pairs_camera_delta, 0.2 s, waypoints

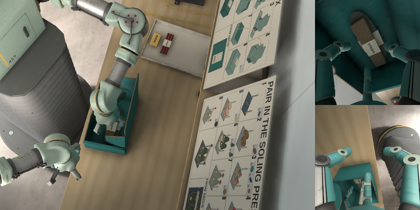R -311 213 1469, -2 34 94, -58 -77 26, 74, tips 0 -45 147, 39 23 147, -39 23 146. L -190 67 1605, -3 34 94, 98 19 -3, 77, tips 0 47 147, 40 -23 147, -40 -23 147. Base. Camera 1593, 4 -35 -94

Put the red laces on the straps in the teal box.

R: position x=+0 y=+0 z=+0 grip=-1 thumb thumb_x=+0 thumb_y=+0 thumb_z=+0 index index_x=+1 index_y=+0 index_z=+0 middle middle_x=+0 middle_y=+0 middle_z=+0 | L: position x=-12 y=-44 z=-40 rotation rx=-0.1 ry=-0.1 rz=+0.3 grip=+2 thumb thumb_x=+0 thumb_y=+1 thumb_z=+0 index index_x=+1 index_y=+0 index_z=+0 middle middle_x=-1 middle_y=-1 middle_z=+0 | base forward=+0 left=+0 turn_left=+0.0
